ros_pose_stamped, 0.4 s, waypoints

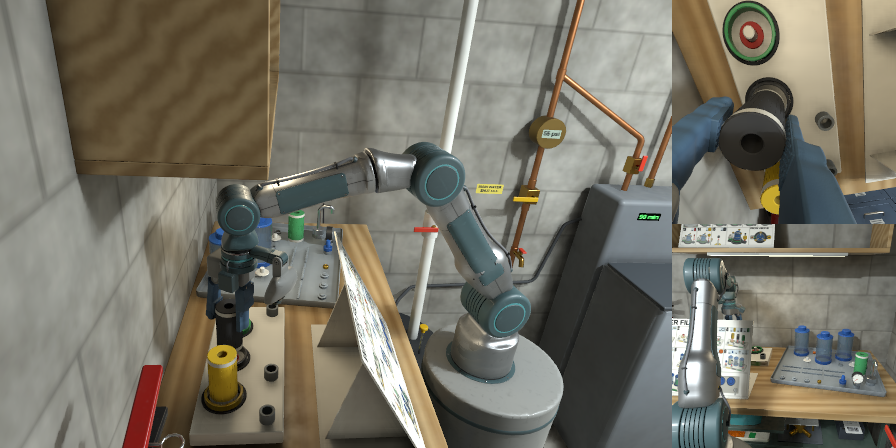R 495 389 137, 0 0 -100, -100 -1 0, 54. Base. Camera 51 1014 720, 34 -84 -42, -91 -40 7
pose: {position: {x: 0.4948, y: 0.3894, z: 0.1365}, orientation: {x: 0.709, y: -0.705, z: 0.001, w: 0.001}}
gripper: {position: 0.0536}
base: {forward: 0.0000, left: 0.0000, turn_left: 0.000}

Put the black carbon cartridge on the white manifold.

pose: {position: {x: 0.4948, y: 0.3907, z: 0.1192}, orientation: {x: 0.709, y: -0.705, z: 0.001, w: 0.002}}
gripper: {position: 0.0455}
base: {forward: 0.0002, left: 0.0001, turn_left: 0.000}
